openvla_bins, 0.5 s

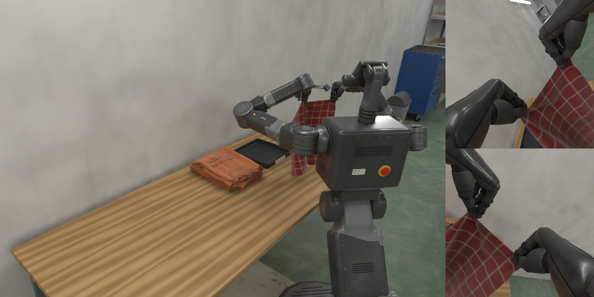R 566 -254 1794, -16 63 76, -41 -74 53, 0, tips 14 48 123, 24 48 125, 3 51 126, -13 47 121, -28 49 109. L 417 -248 1780, 4 63 77, -25 76 -60, 0, tips 16 -43 125, 22 -53 127, 4 -50 126, -13 -47 121, -28 -49 109. Base. Camera 992, 2 -90 -43

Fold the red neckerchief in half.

128 128 128 128 128 128 1 128 128 128 128 128 128 128 128 128 128 128 128 128 128 128 128 128 128 128 128 128 0 128 128 128 128 128 128 128 128 128 128 128 128 128 128 128 128 128 128
